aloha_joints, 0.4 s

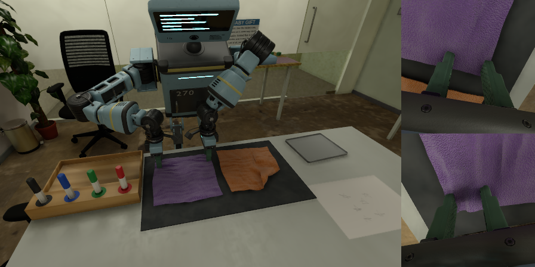R joints 107 50 -86 119 76 -88 -21, 445 -213 768, 1 -1 -100, 100 0 1, 30. L joints 151 -5 -137 102 119 -41 172, 441 1 768, 2 0 -100, -100 -1 -2, 35. Torso joints 324. Base. Camera 1128 -147 1351, -82 14 -55, 18 98 -2
[2.643, -0.080, -2.393, 1.784, 2.074, -0.717, 2.994, 0.32, 1.862, 0.871, -1.503, 2.076, 1.333, -1.534, -0.365, 0.28, 0.324, 0.000, 0.000, 0.000]

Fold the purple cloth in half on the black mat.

[2.616, -0.069, -2.394, 1.728, 2.075, -0.741, 2.950, 0.14, 1.864, 0.854, -1.499, 2.021, 1.326, -1.524, -0.405, 0.10, 0.324, 0.000, 0.000, 0.000]
